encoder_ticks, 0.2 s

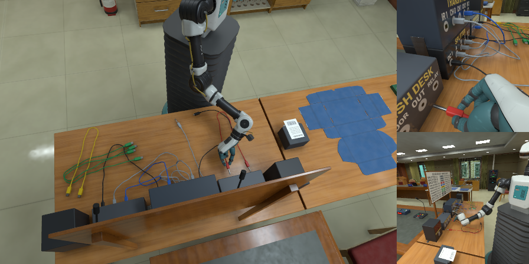R joints 16 14 66 -37 -85 148, 444 -511 58, 44 -43 -79, -70 -71 0, 2, tips 17 35 125, 16 58 126, 7 45 63, -10 43 56, -22 42 51. Torso joints 433. Base. Camera 452 -997 1231, -17 42 -89, 86 51 8
2228,2213,2798,1622,1084,3734,2,17,35,125,16,58,126,7,45,63,-10,43,56,-22,42,51,433,0,0,2048

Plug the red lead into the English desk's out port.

2243,2215,2767,1622,1101,3740,0,18,52,119,18,41,119,7,45,63,-11,43,56,-21,41,52,433,0,0,2048
